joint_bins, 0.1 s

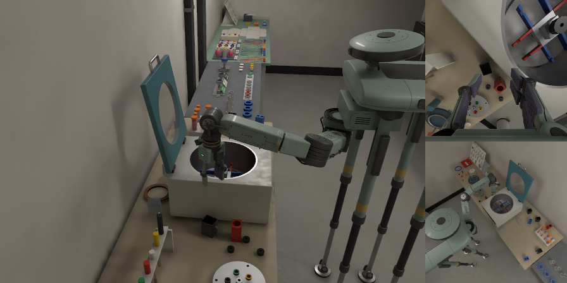R joints -71 109 82 77 73 102 33, 718 288 236, 0 -1 -100, -67 -74 1, 58. Torso joints 598. Base. Camera 579 1344 1036, 11 -85 -52, -99 -12 0

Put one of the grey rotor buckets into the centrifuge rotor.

129 128 131 122 129 127 121 123 128 128 128 128
